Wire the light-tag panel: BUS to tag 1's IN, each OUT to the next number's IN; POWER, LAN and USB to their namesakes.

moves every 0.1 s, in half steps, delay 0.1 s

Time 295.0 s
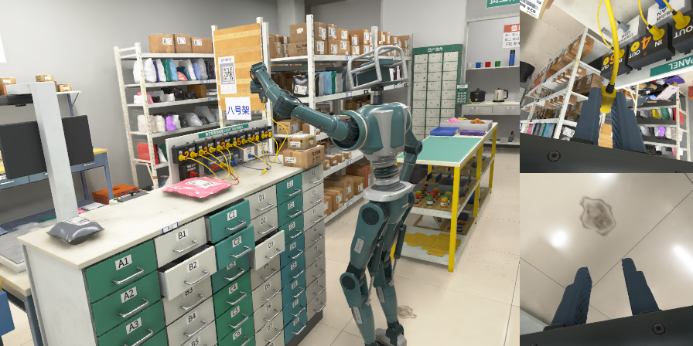C514 R691735790500600500405500468034e716610800 L503530757507571570401500511013e524529656

L509582579477454501500e508470556
L512586570477444499500e515464560
L515590558475440495500e519462574
L516594550474438491500e523466585
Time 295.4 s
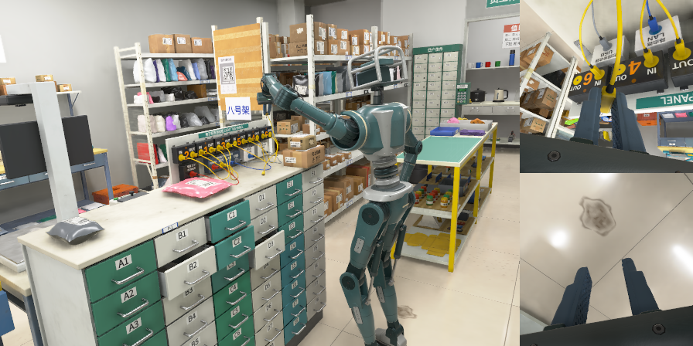C514 R691735789500600500405500468034e716610800 L506549774486583554403500475013e525523670

L518596544476438491500
L518596544482440489500
L513594546486444490500
L492578549492456494500
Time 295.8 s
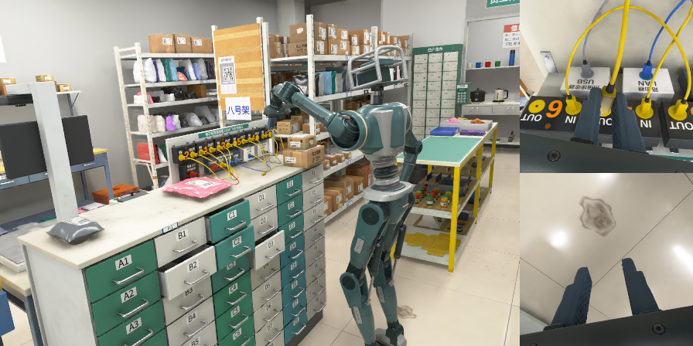C514 R691735790500600500405500468034e715610800 L510570784474592530425500434013e530518690

L476560550497468497500
L470536537500482500500e499538549
L474518523e496530527
L485506511502500499500e499512511
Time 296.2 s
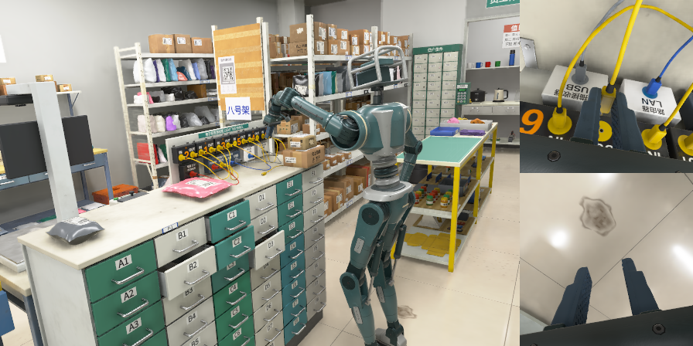C514 R691735790500600500405500468034e715610800 L505582794470593522440499420013e532525707

hold
hold
hold
L492500502
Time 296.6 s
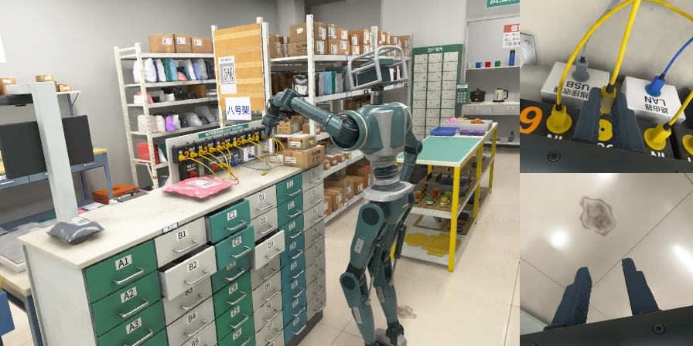C514 R691735789500600500405500468034e716610800 L504582795470593522439500420013e532527708

L483500505500498500500
L479500507
L477498507
L480498509
